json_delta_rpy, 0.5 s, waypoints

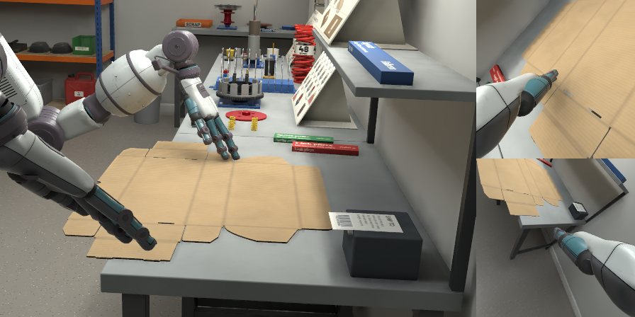R 615 -637 869, -6 -18 -98, 77 62 -16, 34, tips 72 128 91, 37 174 124, 6 189 126. L 678 286 770, -29 12 -95, -88 36 32, 33, tips 72 -128 92, 37 -174 124, 6 -189 126. Base. Camera 867 -1323 1221, -3 96 -29, 100 5 4

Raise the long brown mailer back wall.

{"right": {"position": {"x": 27.4, "y": 38.8, "z": -23.9}, "rotation": {"roll": 3.2, "pitch": -4.1, "yaw": 10.3}, "index": {"index_x": 0.5, "index_y": 3.1, "index_z": -5.0}, "middle": {"middle_x": 0.8, "middle_y": -0.5, "middle_z": 0.3}}, "left": {"position": {"x": -1.1, "y": 0.3, "z": -2.8}, "rotation": {"roll": 0.3, "pitch": 1.6, "yaw": -0.2}, "grip": 0.26, "thumb": {"thumb_x": -0.3, "thumb_y": 0.4, "thumb_z": 0.6}, "index": {"index_x": 0.5, "index_y": -3.1, "index_z": -5.1}, "middle": {"middle_x": 0.0, "middle_y": 4.0, "middle_z": 4.0}}, "base": {"forward": 0.1, "left": 0.0, "turn_left": 0.0}}
